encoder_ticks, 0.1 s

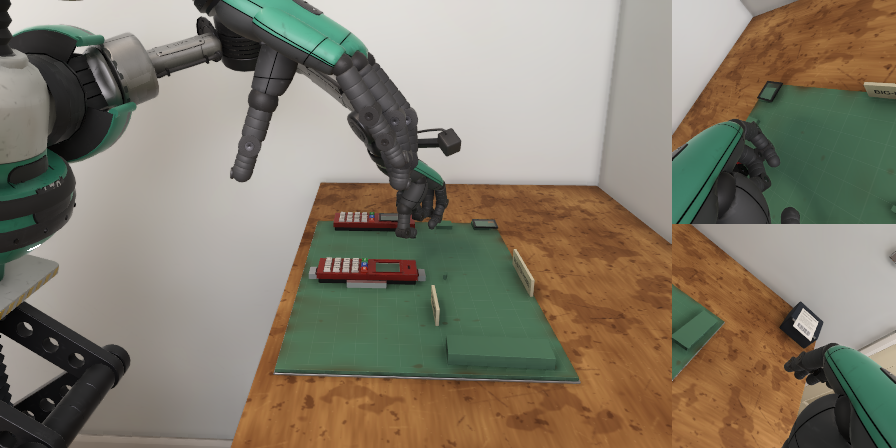R joints 6 121 34 119 102 -66 46, 496 -249 256, 0 0 -100, 100 0 0, 96, tips 15 -12 123, 21 106 124, 4 106 125, -13 107 122, -28 104 102. L joints 126 37 -121 95 71 -85 114, 608 227 41, -1 1 -100, -57 -82 0, 26, tips 16 -18 107, 16 -75 108, 6 -44 75, -10 -40 66, -21 -39 59. Torso joints 150. Base. Camera 540 -726 365, -6 95 -31, 100 7 0
2113,3426,2430,3397,3208,1298,2575,96,15,-12,123,21,106,124,4,106,125,-13,107,122,-28,104,102,3482,2465,671,3133,2855,1079,3340,26,16,-18,107,16,-75,108,6,-44,75,-10,-40,66,-21,-39,59,150,0,0,2048

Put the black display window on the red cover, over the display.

2111,3427,2428,3398,3206,1300,2576,96,15,-12,123,21,106,124,4,106,125,-13,107,122,-28,104,102,3487,2550,646,3098,2805,1263,3084,26,16,-18,107,16,-76,108,6,-44,75,-10,-41,65,-21,-39,59,150,0,0,2048
